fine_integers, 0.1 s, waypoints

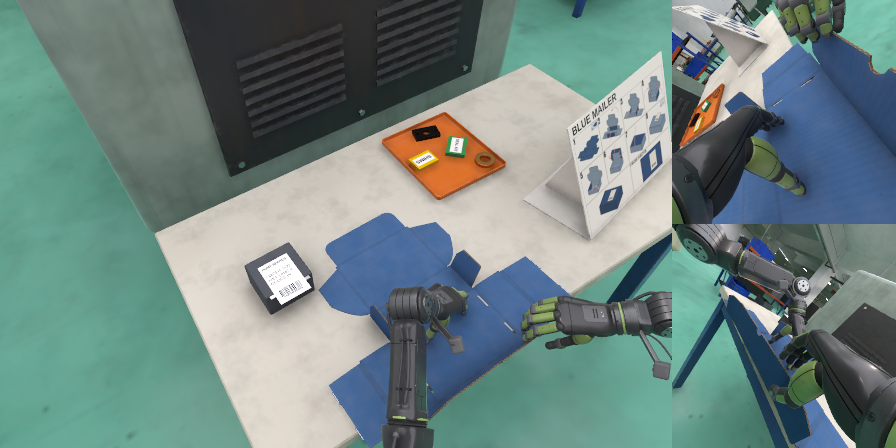R 411 -112 74, 33 39 -86, 55 66 51, 44, tips 15 18 124, 21 77 125, 4 77 125, -12 77 122, -27 79 109. L 560 -3 14, 2 -2 -100, -12 99 -2, 96, tips 14 11 123, 20 -102 125, 4 -108 124, -13 -107 122, -28 -105 102. Base. Camera 223 414 989, 57 -29 -77, -52 -85 -6
41060,-11207,7368,9830,26882,7320,4424,1524,1766,12432,2104,7688,12547,398,7692,12518,-1244,7724,12187,-2738,7885,10941,55966,-322,1414,-1883,31136,-332,9600,1361,1110,12322,2048,-10247,12529,353,-10818,12398,-1252,-10687,12162,-2780,-10467,10201,0,0,0

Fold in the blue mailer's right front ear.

42094,-14280,5008,9842,27543,6245,4486,1539,1724,12431,2101,7715,12544,401,7719,12514,-1240,7785,12181,-2732,7915,10938,55800,-30,188,-1965,31331,-147,9600,1462,954,12392,2099,-10427,12479,359,-10556,12517,-1249,-10734,12173,-2773,-10483,10211,30,-6,1
